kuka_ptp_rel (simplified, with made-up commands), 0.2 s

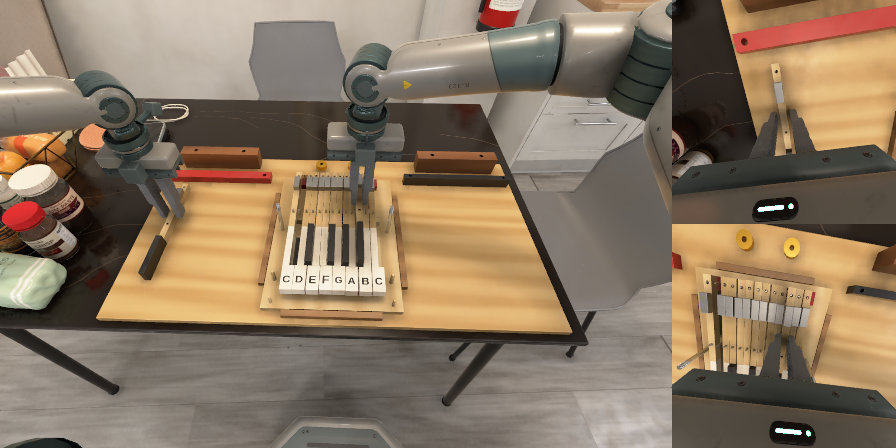R joints 98 18 -106 96 -84 75 -104, 599 -28 72, 0 1 -100, 1 -100 -1, 11. L joints 100 57 -115 104 92 -73 46, 578 377 36, 0 0 -100, 0 -100 0, 23. Torso joints 596. Base. Head 2 51. Camera 132 4 564, 62 2 -78, 4 -100 0

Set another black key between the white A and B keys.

R: PTP_REL {A1 -0.06, A2 0.00, A3 -0.11, A4 0.02, A5 -0.07, A6 -0.12, A7 0.02}
R: GRIP(0.4)
